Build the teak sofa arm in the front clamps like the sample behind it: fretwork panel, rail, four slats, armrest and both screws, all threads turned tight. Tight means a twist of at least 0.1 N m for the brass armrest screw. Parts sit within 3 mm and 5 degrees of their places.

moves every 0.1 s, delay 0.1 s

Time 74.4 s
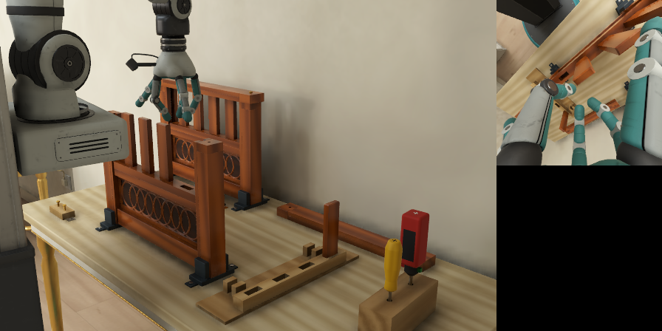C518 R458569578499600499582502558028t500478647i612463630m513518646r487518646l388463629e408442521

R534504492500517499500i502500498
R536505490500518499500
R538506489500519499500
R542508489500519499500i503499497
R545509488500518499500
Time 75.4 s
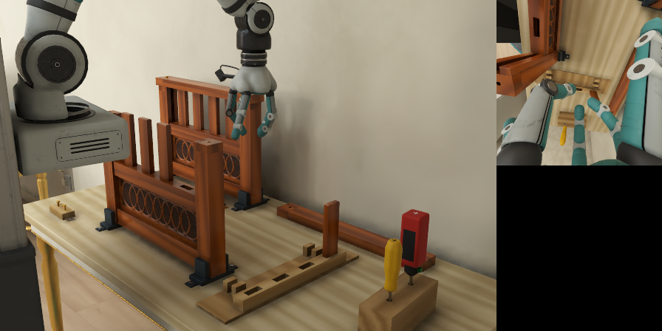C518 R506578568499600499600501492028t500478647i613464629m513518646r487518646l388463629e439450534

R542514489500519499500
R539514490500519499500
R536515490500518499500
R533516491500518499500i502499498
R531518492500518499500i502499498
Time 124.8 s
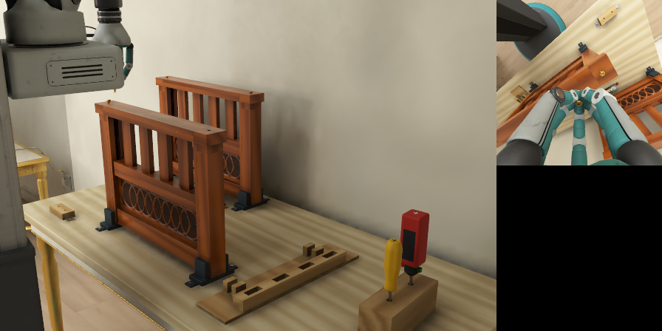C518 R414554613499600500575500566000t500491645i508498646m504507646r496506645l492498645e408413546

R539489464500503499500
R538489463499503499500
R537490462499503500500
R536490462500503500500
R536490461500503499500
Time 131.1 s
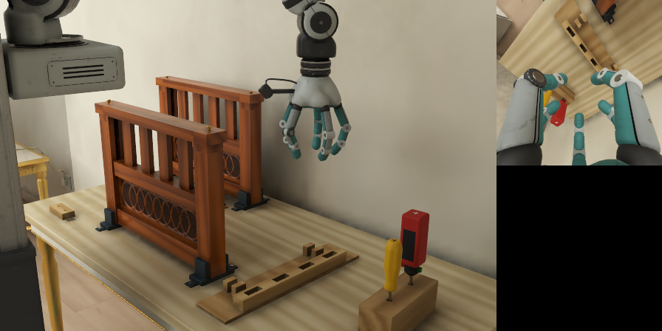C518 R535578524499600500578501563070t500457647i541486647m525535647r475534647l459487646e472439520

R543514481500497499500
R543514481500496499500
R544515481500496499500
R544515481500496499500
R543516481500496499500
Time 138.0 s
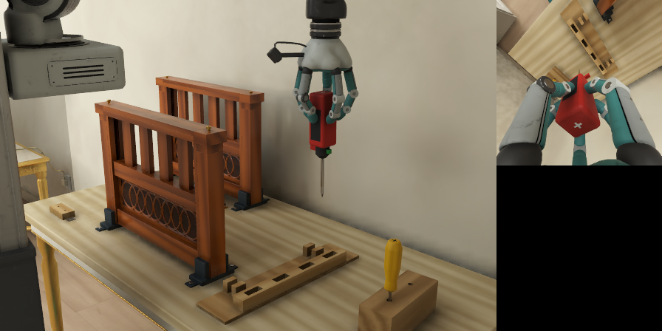C518 R530555526500600500577500563041t500474646i524493646m516525646r484525645l473492645e455424521

R460467516501503500500
R460467516501503501500
R460467516500503501500m482462471r518464473
R460467516500503501500
R460467516500503501500
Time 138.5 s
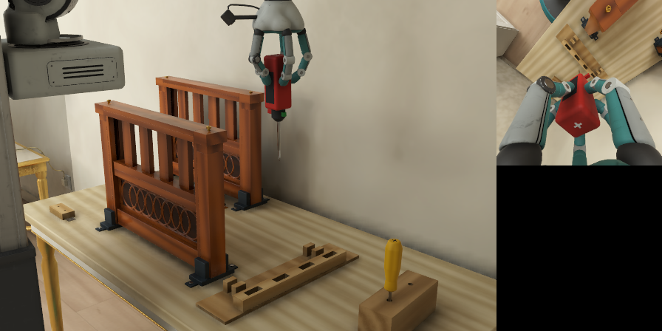C518 R508538535500600500581500559041t500474646i524493646m516525646r484525645l473492645e429411521

R460468516500504501500
R459469516501504501500
R458470516501504501500t500535476m483461471r517464474
R459472516500504501500
R462479515500503501500
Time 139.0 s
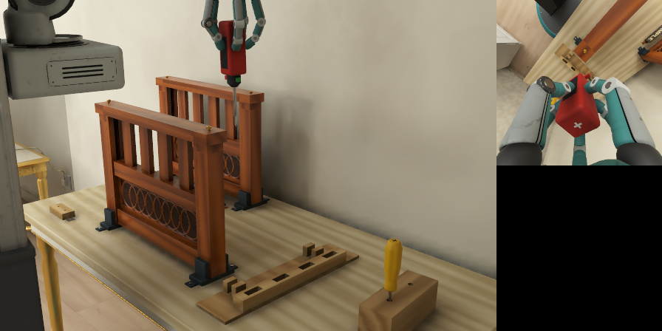C518 R485522544500600500585500553041t500474646i524492646m517524646r484525645l473492645e402408516

R468487513501502501500
R481498508501502501500
R493507504
R499506501
hold
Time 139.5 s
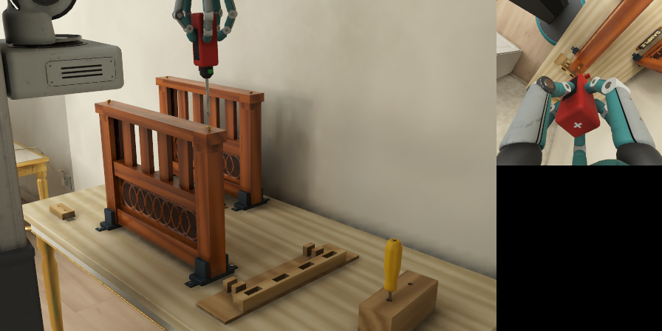C518 R475522548500600501586500550041t500474646i524492646m517524646r484525645l473492645e394408513

R501499499m484461471r516464474l541511470
hold
hold
R500498499
R500499499
R500502499499500501500
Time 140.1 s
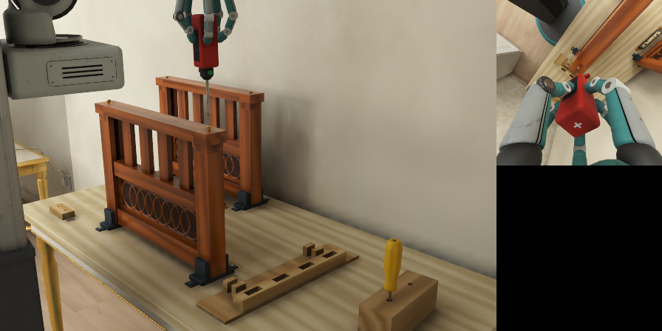C518 R475522548499600501586500550041t500474646i525492646m517524646r484525645l474492645e395408513

R501506500499500502500
R502506500t500535475m485461472r515464475l541510470
R501505499
hold
hold
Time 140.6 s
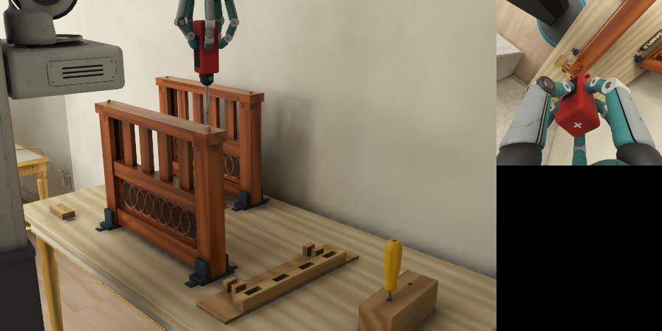C518 R476525548498600500586502550041t500474646i525492646m517524646r483525645l474492645e398408515

hold
hold
hold
R501500498
hold
Rm486461472r514464476
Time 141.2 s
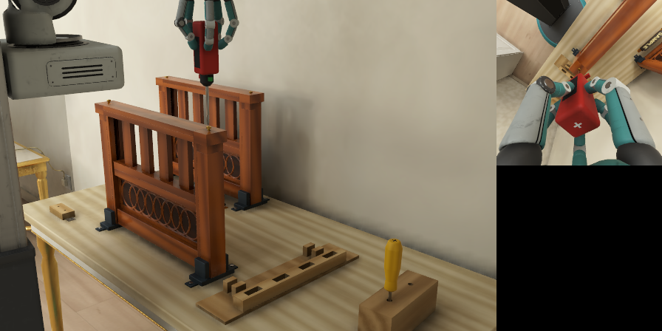C518 R476525548498600500586502550041t500474646i525492646m517524646r483525645l474492645e398408515

R500499499
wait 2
R500502499
R500505499
R500504499
R499503499
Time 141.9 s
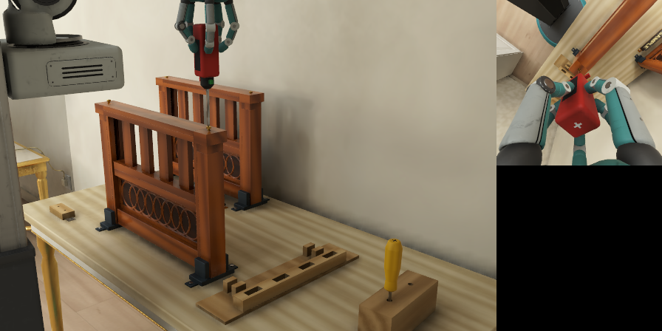C518 R476527548498600500586502550041t500474646i525492646m517524646r483525645l474492645e399408515

R499504499
hold
hold
R500505499t500536474m487461473r513464476
hold
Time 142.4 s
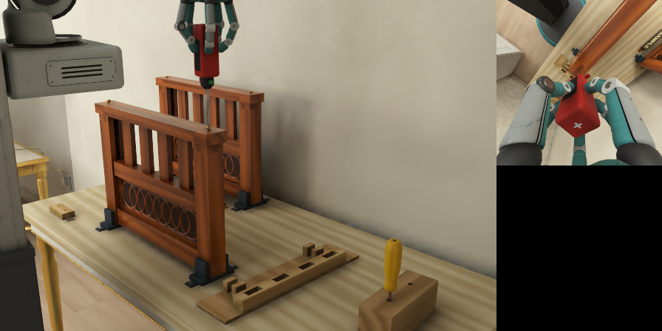C518 R476527548498600500586502550041t500474646i525492646m517524646r483525645l474492645e399408515

hold
R499504499
hold
R499504498
Ri460511469r512464477
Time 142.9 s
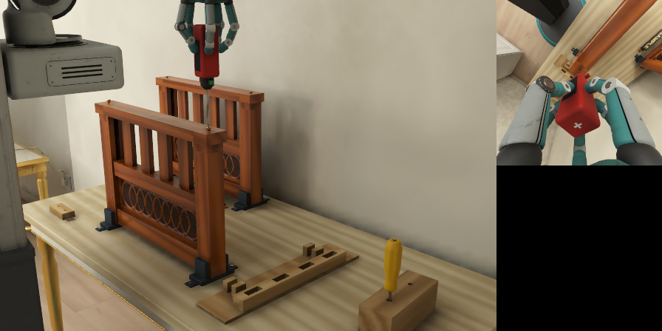C518 R476527548498600500586502550041t500474646i525492646m517524646r483525645l474492645e399408515

R499505499
hold
hold
hold
hold
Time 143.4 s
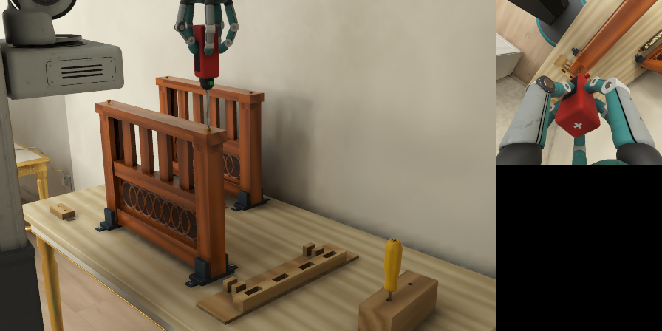C518 R476527548498600500586502550041t500474646i525492646m517524646r483525645l474492645e400408515

hold
hold
Rm488461474r511464478l541510471
hold
R500504498500500501500
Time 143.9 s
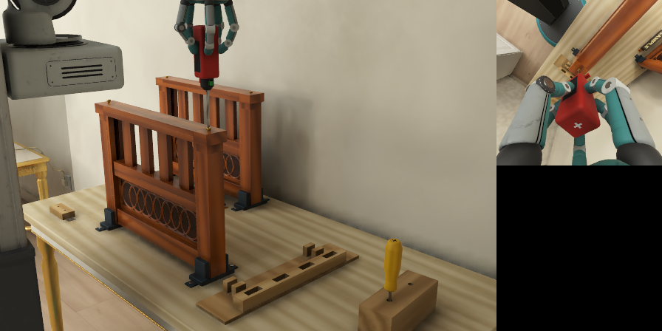C518 R476527548498600500586502550041t500474646i525492646m517524646r483524645l474492645e400408515

R500505498
hold
R499504499
hold
R499504499
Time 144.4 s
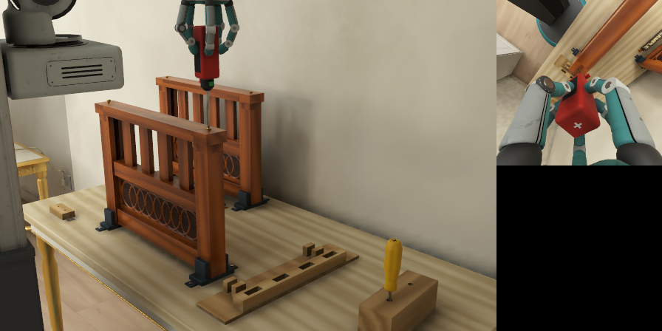C518 R476528548498600500586502551041t500474646i524492646m517524646r483524645l474492645e400408515

hold
R499504499
hold
R499505498
Rm489461474r510464479
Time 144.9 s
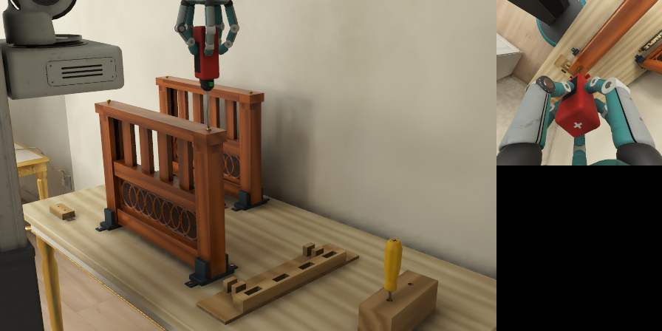C518 R476528548498600500586502551041t500474646i524492646m517524646r483524645l474492645e400408515

R499504499
hold
hold
Rt500537473i460511470m489461474
Ri461511471l541509470
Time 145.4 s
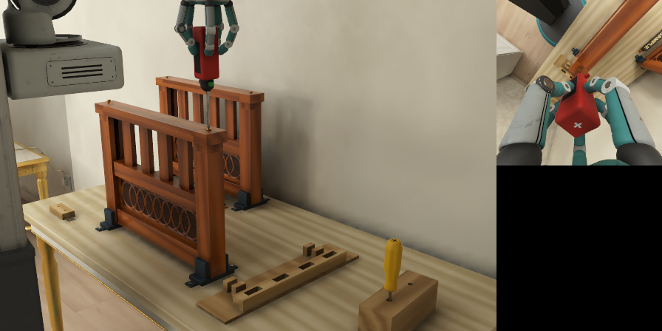C518 R476528548498600500586502551041t500473646i525491646m518523646r484525645l474492645e400408515

R499505499i462511473l541508471
Rr507462478l541506471
Ri461514472m485465475r504461478l541504471
R499504499i461517471m482467476r501460479l540502472
Ri461518471r499459479l540500473
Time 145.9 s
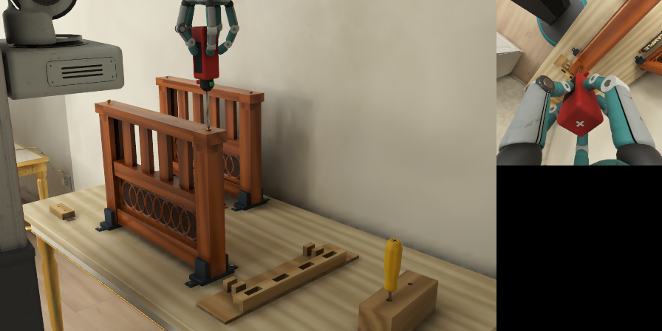C518 R476528548497600500585502552041t500473646i526487646m524520646r490527645l476495645e400408516

R499505499
Ri461519471m480469476r497458478l540498472
hold
Ri461520470m478469476l541497472
hold
Rt501538472i461520470m478470476l541495472
R499504499500502500500t501538472i461521470m477470476l540494473
R499502499500499500500
R500499498500496500500t501538472l540493474
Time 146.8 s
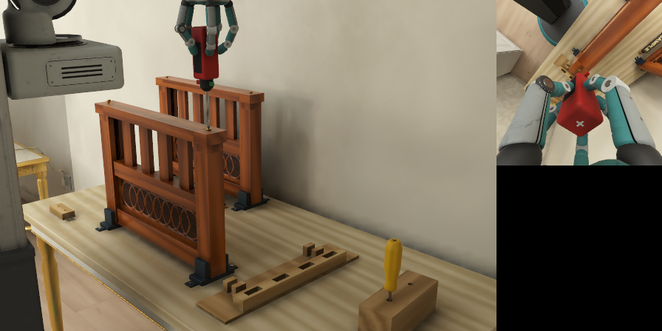C518 R476528548498600499584502555041t500473646i526489646m522521646r489526645l475494645e400408515

R500497498501494501500t501538472i460521468m477470475
R500495498501493501500t501538472i459521466
R500492498500493500500t501538472m479468475r501460478l540497473
R500490498500494500500t501538472i459518467r503461478
R500486498501496500500t500534479i460513468m475466470r524466471l539515469
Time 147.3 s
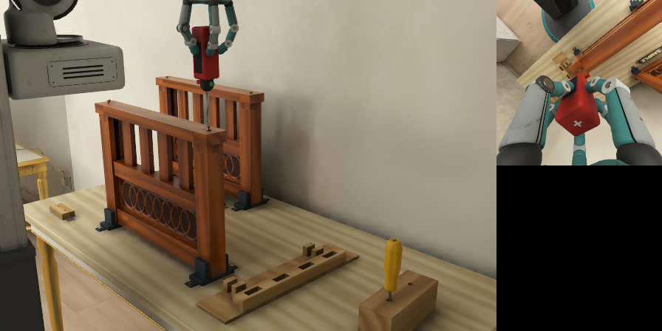C518 R476528548497600499573503568041t500473646i525493646m516524646r482523646l474489646e399408515

R501482498501498500500
R501482498
Rr524466470l540513469
hold
hold
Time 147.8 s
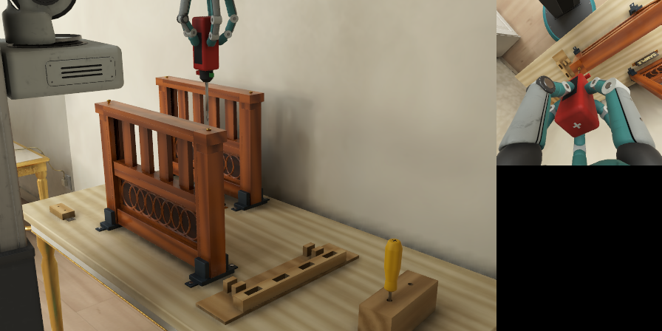C518 R476523548498600500572502569040t500474646i524493646m514525645r484524646l473492646e397408514

hold
R499498500i461512469r523465470l541511469
R494494505
R488490512
R478491523500499500500
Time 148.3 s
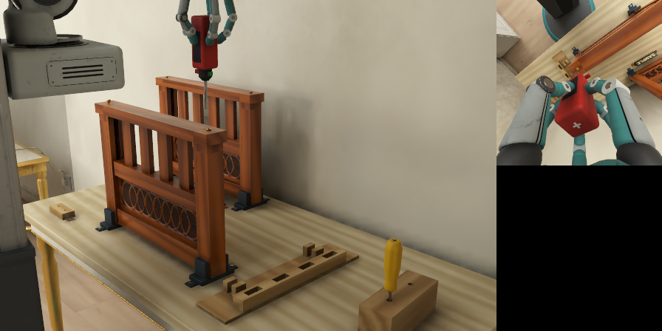C518 R473521551498600500572502569040t500473646i524493646m514525645r483524646l473491646e395408513

R470493533
R465496538500498500500
R464497539
R464498539500498501500
R464498539500498501500
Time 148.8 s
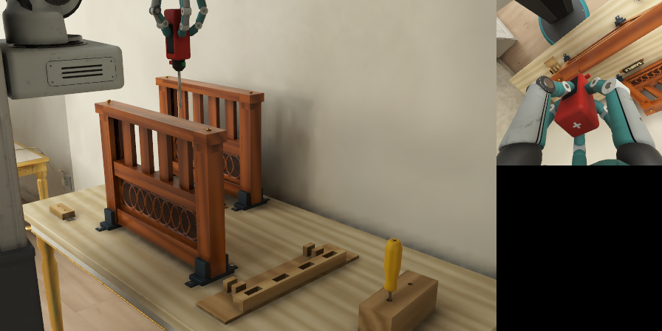C518 R455519571498600498570502572040t500473646i524493646m514525645r483524646l473491646e394409507

R464498540501498501500m478464470r522464470
R464498540501498501500
R464498540
R464499539500498500500
R464499539
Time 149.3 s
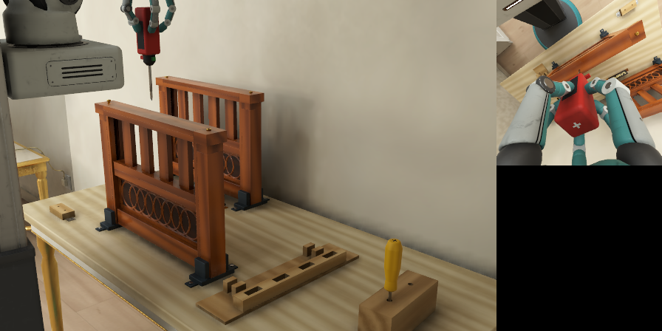C518 R434519593499600498567502574040t500473646i524493646m514525645r483524646l473491646e402408511

R464499540501498501500
R464499540501498501500
R464499539500498501500
R464499539500498501500
R465500538501498500500
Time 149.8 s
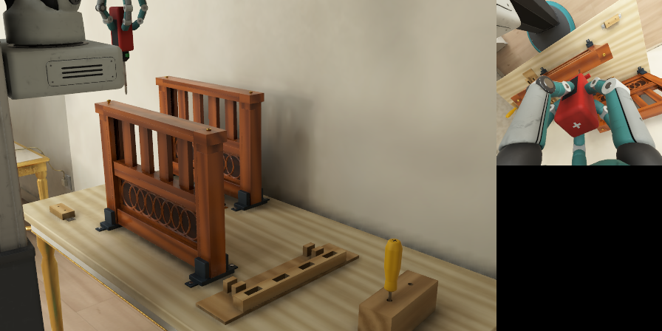C518 R414519615499600497564503576040t500473646i524493646m514525645r483524646l473491646e406408528

R469501534
R474502529
R483505519500500501500
R491507509
R497504502
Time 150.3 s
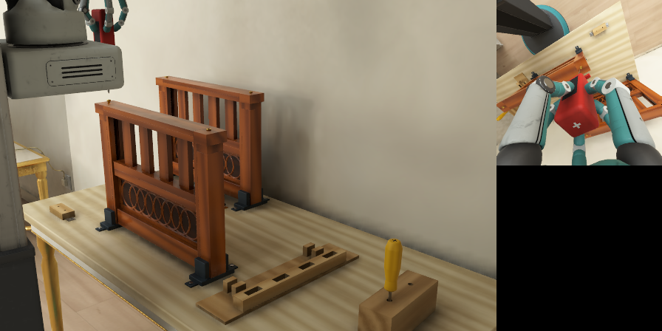C518 R402522629499600497564503577040t500473646i524493646m514525645r483524646l473491646e404411541

hold
hold
hold
hold
R500502499
R501505499t500534478i462513470m479463470r522464470l541510469
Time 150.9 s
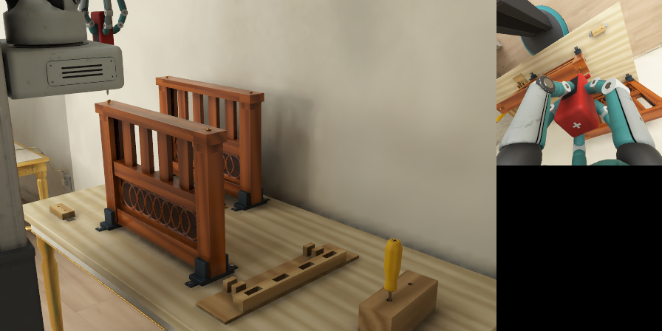C518 R402523629499600498564503577040t500473646i524493646m514525645r483524646l473491646e404411541

R501505499
R500503499
R500501498
hold
hold
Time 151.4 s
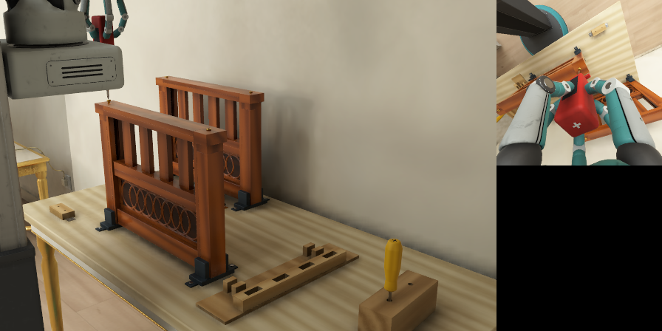C518 R402525629499600497564503577040t500473646i524494646m514525645r483524646l473490646e404411542

hold
R500500498
R500504498
R500505498
R500503498
R500503498
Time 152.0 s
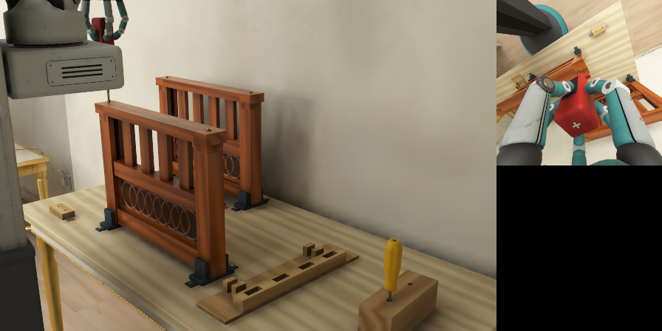C518 R402527629499600498564502577040t500473646i524494645m514525645r483523646l474490646e404411543

R500504498
hold
hold
hold
hold
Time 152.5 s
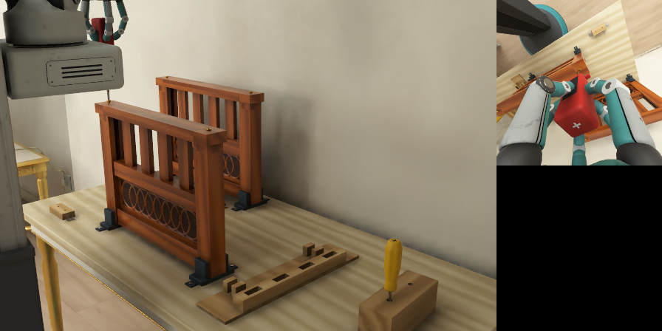C518 R402527629499600498564502577040t500473646i524494645m514525645r483523646l474490646e404411543

R501504498
hold
Rm480463470r521464470l541511469
hold
R500504498
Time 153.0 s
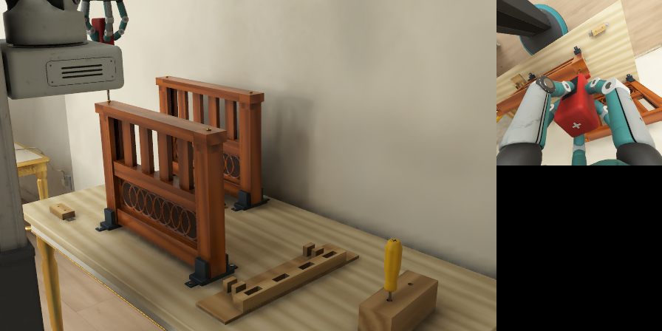C518 R402527629499600498564502577040t500473646i524494645m514525645r483523646l473490646e404411543

hold
hold
hold
hold
hold
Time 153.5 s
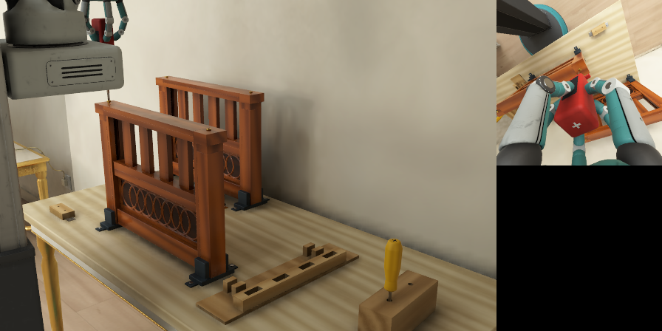C518 R402527629499600498564502577040t500473646i524494645m514525645r483523646l473490646e404412543

hold
hold
R500504498
hold
hold
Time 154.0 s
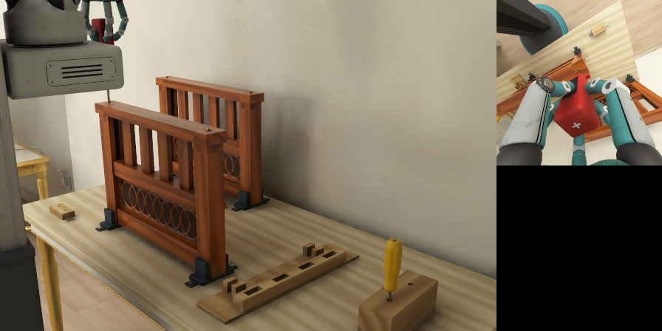C518 R402527629499600498564502577040t500473646i524494645m514525645r483523646l474490646e404412543

Rm481463471r520464471
R501504498
hold
hold
hold
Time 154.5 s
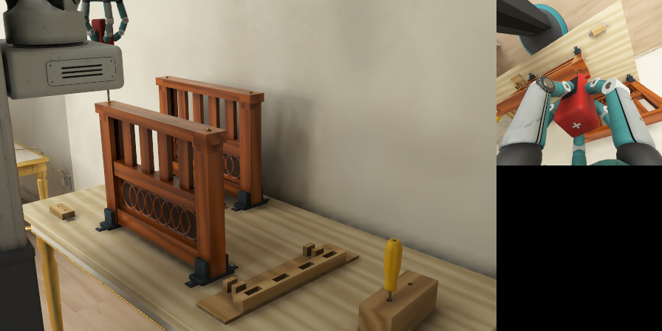C518 R402528629499600498564502577040t500473646i524493645m514525645r482523646l473490646e404412543

hold
R500504498
hold
hold
hold
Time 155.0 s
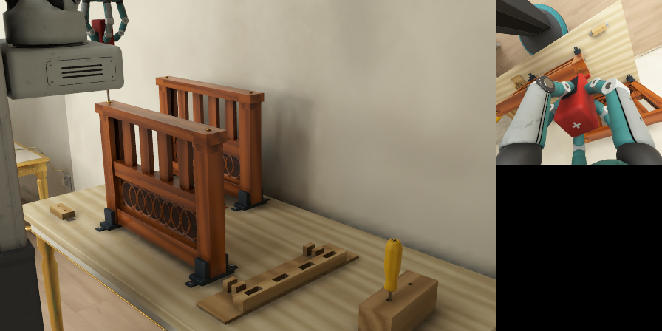C518 R402528629499600498564502577040t500473646i524493645m514525645r482523646l473490646e404412544

R501504498
hold
R500504498
R500505498
hold
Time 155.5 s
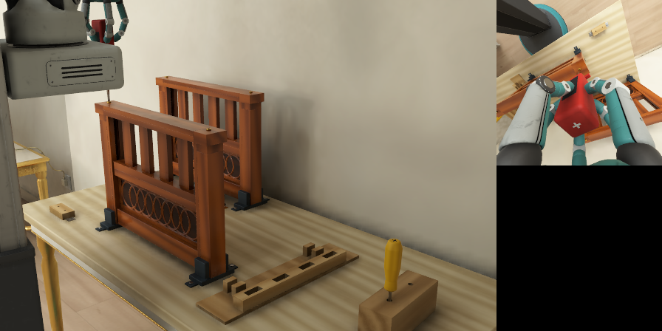C518 R402528629499600498563502577040t500473646i524492646m516524645r484524646l473491646e404412544

R500504498
R500504498i462517470m476466471r514461472l541505471
Rm474468471r512460472l541503471
hold
Ri462519469m473468471r511459472l541502471
R500505498
Rt501535477i462520469m473469471l541502471
hold
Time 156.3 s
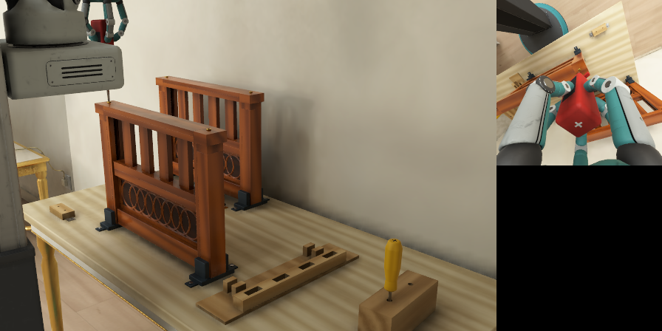C518 R402528629499600498562502579040t500473646i525490646m519522645r487526645l474493645e404412544

Rt501535477i462521468m473469471r510458471l542501470
hold
Rt501535477i462521468m472470471r509458471l542500470
R501503497499501500500
R501500497499497500500t501535477i462522468m472470471l542499471
R501498497500494501500
R501496497500492501500
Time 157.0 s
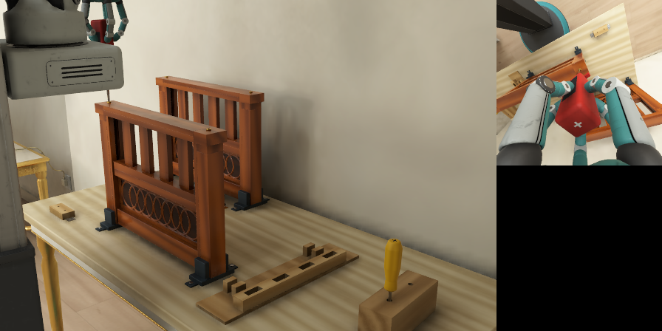C518 R402528629499600497556503583040t500473646i525492646m516523645r485524645l474491646e404412544

R501493498500492500500
R501491498501493500500t501535477i463518469r513460471l542504470
R501487498501494500500t501535477i464517470m479467472r515461471l543506469
R501483498500495500500t500534478i462509469m481464471r527468471l540517468
R501481499501498500500
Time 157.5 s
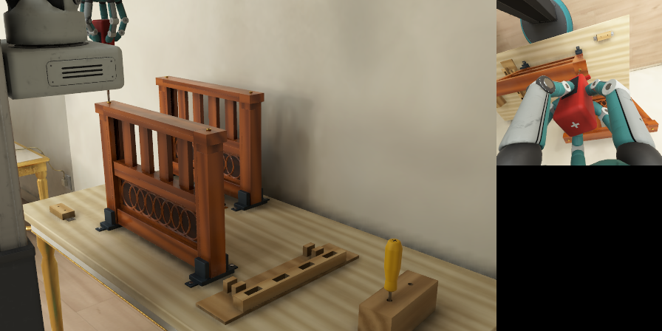C518 R402528629499600497541504591041t500473646i523496645m509526645r478521646l473487647e404412543

R500482500501500500500
hold
hold
Ri463510470r527467470l542515468
hold
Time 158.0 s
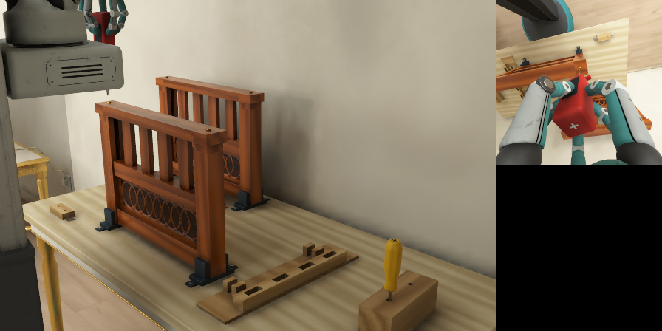C518 R402523629499600497540503592040t500473646i523496645m510526645r480522646l472489646e404411541

R501497497
R505490495
R512485492500501500500
R527490485
R541499478500501500500
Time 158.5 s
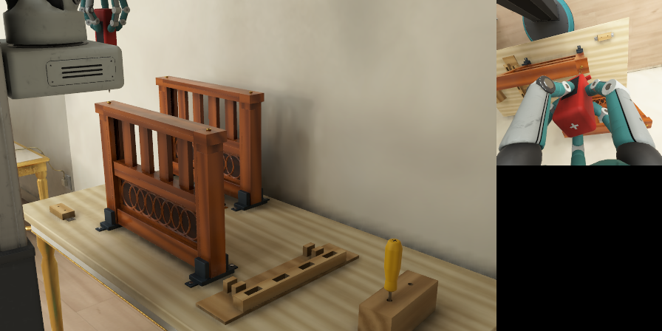C518 R406520627499600497541503591040t500473646i523496645m510526645r479522646l472489647e405410537

R547505475500502500500m482464471r526466470l542514468
R547509475500502500500
R546513475500502499500
R546515475499502499500i464511471
R546515474499502499500
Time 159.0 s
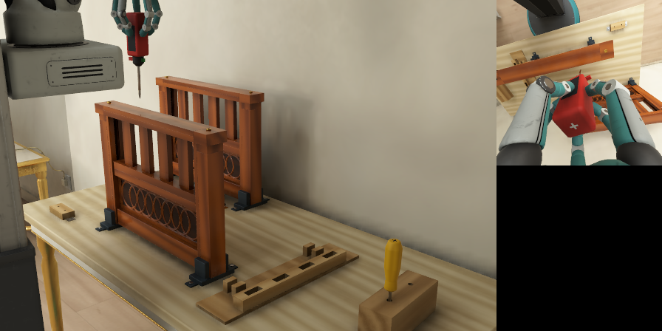C518 R431525614498600497544503590040t500473646i523496645m509526644r479522646l472488647e409409532

R546515475
R546516475500501499500
R546516475500502499500
R546516475
R545517474499501499500
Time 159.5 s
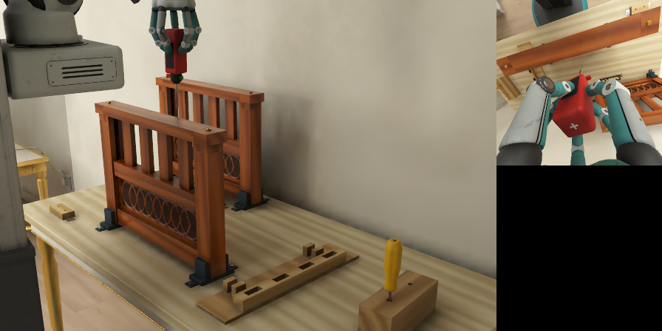C518 R457534601498600497546503589040t500473646i523497645m509526644r479522646l473488647e416410535

R545517474499502499500
R545517473
R544517472500501499500r526466470l542513468
R543517472500502499500
R543517472
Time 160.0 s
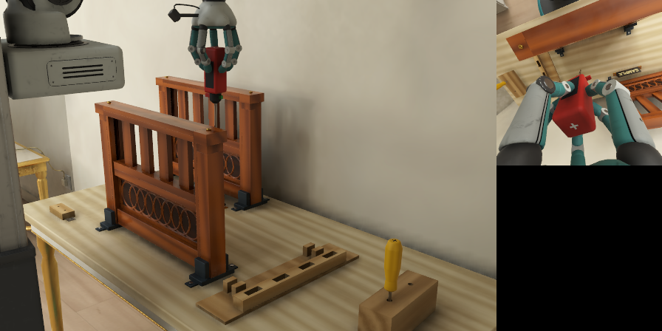C518 R482545587498600496549504587040t500473646i523497645m509526644r479522646l473488647e429414539

R544517471500501499500
R543517470500502499500
R542517470
R541517470499501499500
R541518469499502499500
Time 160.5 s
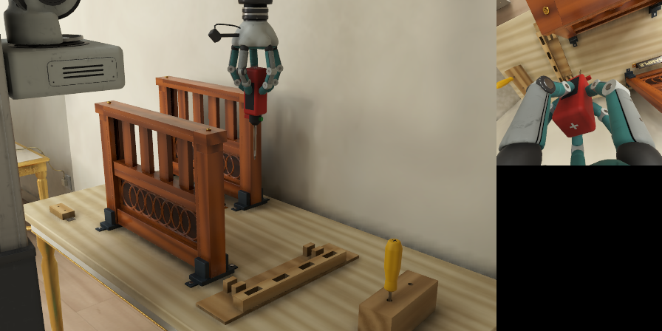C518 R506555572499600496551504586040t500473646i523497645m509526644r478521646l473488647e445421539

R541518468
R540518467500501499500
R539518467500501499500
R538518466500502499500
R538518466
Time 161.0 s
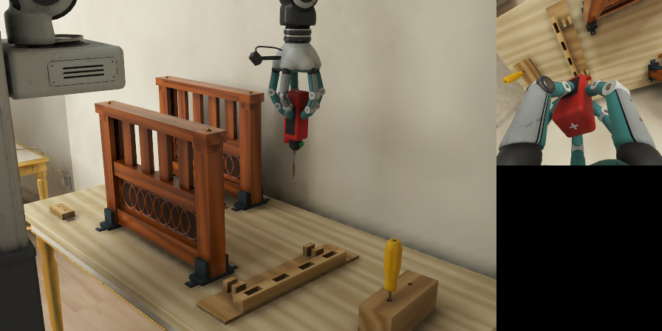C518 R528566555499600496553504584040t500473646i523497645m509526644r478521646l473488647e462431534

R538518466499501499500
R537519465499502499500
R536519465
R535518465500501499500
R535518465500502499500r525466470
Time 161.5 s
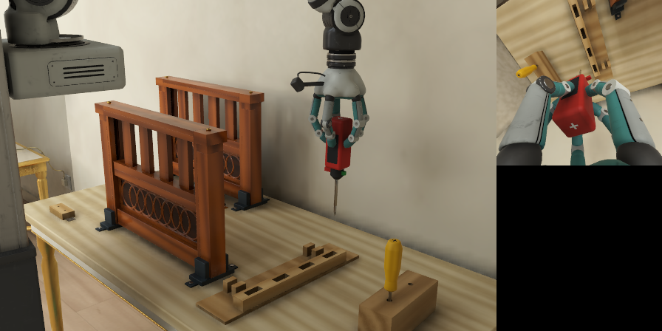C518 R549577536499600496556504583040t500473646i523497645m509526644r478521646l473488647e477446526

R535519465
R536519465499502499500
R535519465499502499500
R534519466499502499500
R530518470
